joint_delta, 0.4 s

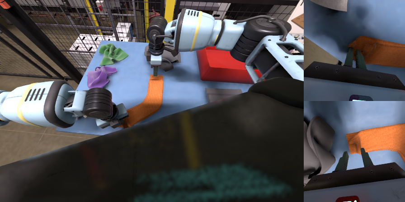R joints 111 31 -93 87 -94 84 -15, 557 -159 63, 0 1 -100, -95 32 1, 38. L joints 109 30 -105 127 73 -79 109, 341 88 15, -1 -1 -100, 17 -98 1, 10. Torso joints 405. Base. Head -17 63. Camera 174 -19 490, 43 -13 -89, -30 -95 0

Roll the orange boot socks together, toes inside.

R500500500499500500499500 L496490499492496500502494 B500500500
